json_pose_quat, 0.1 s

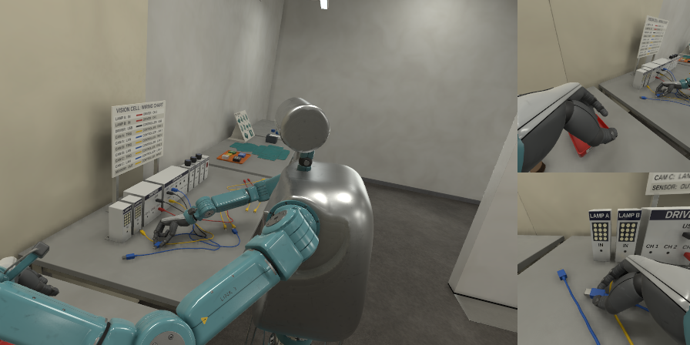R 561 -132 15, 14 65 -74, 98 -21 0, 3, tips 15 34 124, 18 60 125, 7 44 66. L 515 402 233, -23 -63 -74, -94 34 0, 16, tips 15 -25 124, 16 -68 125, 7 -43 74. Base. Camera 54 820 694, 16 -94 -31, -97 -21 14
{"right": {"position": [0.561, -0.132, 0.015], "rotation": [0.225, -0.727, -0.586, -0.278], "gripper": 0.003, "thumb": [0.015, 0.034, 0.124], "index": [0.018, 0.060, 0.125], "middle": [0.007, 0.044, 0.066]}, "left": {"position": [0.515, 0.402, 0.233], "rotation": [0.295, 0.535, -0.765, 0.205], "gripper": 0.016, "thumb": [0.015, -0.025, 0.124], "index": [0.016, -0.068, 0.125], "middle": [0.007, -0.043, 0.074]}, "base": [0.000, 0.000, 0.000]}

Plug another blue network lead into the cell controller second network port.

{"right": {"position": [0.561, -0.132, 0.025], "gripper": 0.000, "thumb": [0.018, 0.056, 0.115], "index": [0.019, 0.038, 0.115], "middle": [0.007, 0.044, 0.064]}, "left": {"position": [0.516, 0.402, 0.232], "index": [0.015, -0.068, 0.125]}}
